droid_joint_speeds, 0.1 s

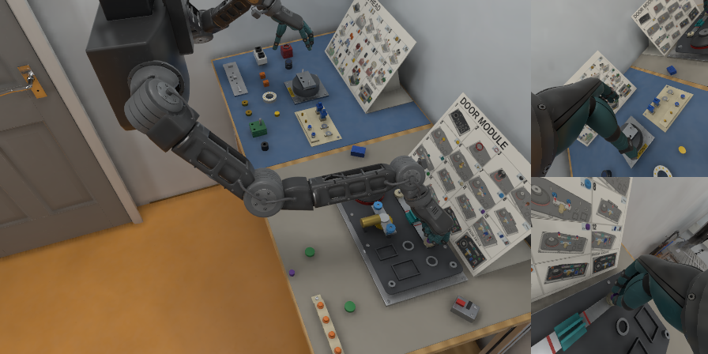R joints 40 22 -16 59 -2 -73 55, 691 -437 78, 0 0 -100, 64 -77 0, 3, tips 15 37 124, 24 56 126, 6 55 124, -10 40 66. L joints 6 42 -2 142 41 -96 25, 418 251 254, 0 -1 -100, -98 20 0, 96, tips 15 12 123, 21 -106 124, 4 -106 125, -13 -107 122. Torso joints 466. Base. Camera 264 -1008 1097, 0 64 -77, 99 -10 -8

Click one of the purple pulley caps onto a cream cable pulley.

[0.08, 0.15, -0.23, 0.03, 0.20, -0.04, 0.10, 0.94, 0.000, 0.000, 0.000, 0.000, 0.000, 0.000, 0.009, 0.014, 0.010, 0.000, 0.000, 0.000, 0.02, 0.00, -0.02, 0.00, 0.00, -0.01, 0.01, 0.00, 0.000, 0.000, 0.000, 0.000, 0.000, 0.000, 0.000, 0.000, 0.000, 0.000, 0.000, 0.000, -0.003, 0.000, 0.000, 0.00]
